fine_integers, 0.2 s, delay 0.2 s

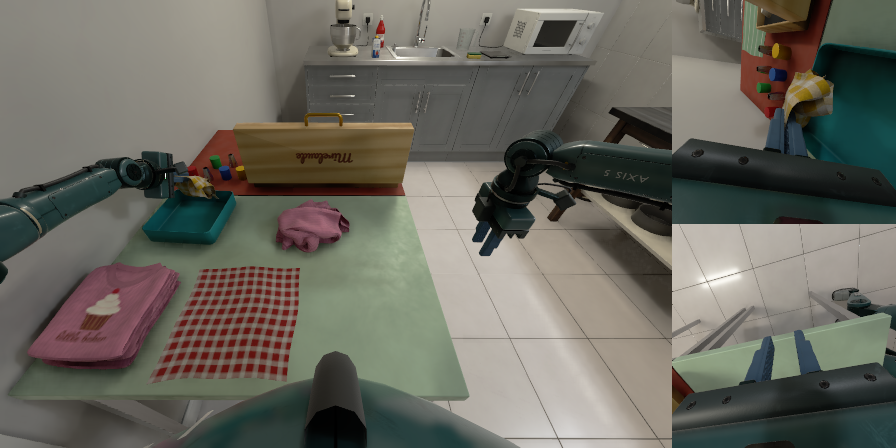R 485 -310 941, 0 0 -100, -100 1 0, 28. L 744 433 942, 82 -5 -56, -56 5 -83, 2. Base. Head 0 43. Camera 112 0 1348, 73 0 -68, 0 -100 0
48472,-31013,94145,22060,-22323,46,2840,74363,43268,94186,-15822,17018,-8901,250,0,0,0,-13,7517

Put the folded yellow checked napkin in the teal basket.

48468,-31013,94149,22060,-22324,46,2840,73601,43339,91714,-16079,17265,-8661,318,-1,-3,0,-13,7521
